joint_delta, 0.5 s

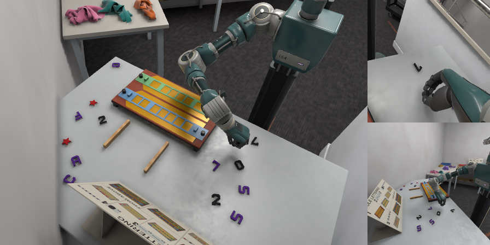R joints 57 33 -55 93 95 -87 -62, 487 -29 23, 1 0 -100, -39 92 -1, 9, tips 16 35 124, 24 60 125, 6 59 126, -10 41 58, -21 40 53. Torso joints 704. Base. Camera 1106 47 886, -54 -27 -79, -52 85 6

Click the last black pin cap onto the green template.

R540618464592640341258491t501518494i498492497m500490495r500502497l500501498 B500500500
